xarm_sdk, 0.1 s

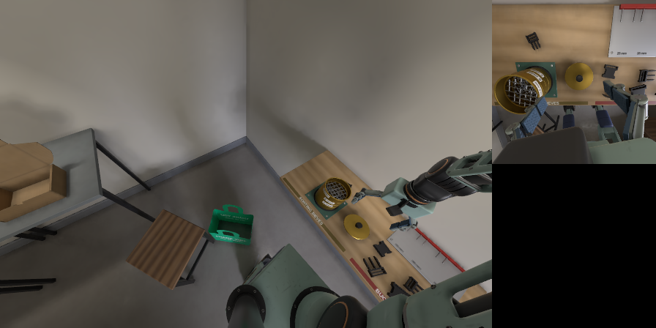R 433 31 966, 0 0 -100, 11 -99 0, 126. Base. Camera -35 189 1563, 35 42 -84, 77 -64 0
arm.set_servo_cartesian([432.6, 30.7, 966.3, -179.9, -0.2, 6.5])
arm.set_gripper_position(778)
base.move(0.0, 0.0, 0.0)

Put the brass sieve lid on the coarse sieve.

arm.set_servo_cartesian([431.7, 13.1, 940.2, -180.2, -0.5, 4.0])
base.move(0.0, -0.1, 0.0)
